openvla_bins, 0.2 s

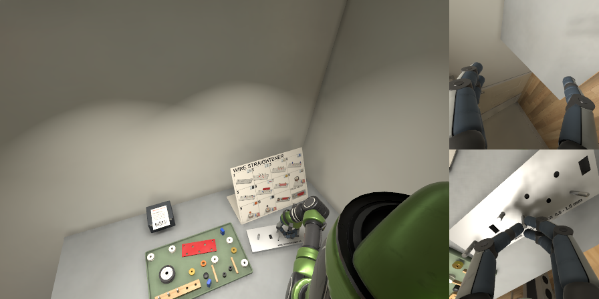R 286 388 969, 1 78 63, 94 20 -26, 0, tips 0 -9 144, 12 9 146, -12 6 144. L -427 511 536, -48 16 86, 44 90 7, 126, tips 0 75 145, 12 -74 147, -12 -74 147. Base. Camera 1771, 0 -77 -63

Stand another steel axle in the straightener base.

128 128 128 128 128 128 0 128 128 128 128 128 128 128 128 128 128 128 128 128 128 128 255 128 128 128 128 128 128 128 128 128 128 128 128
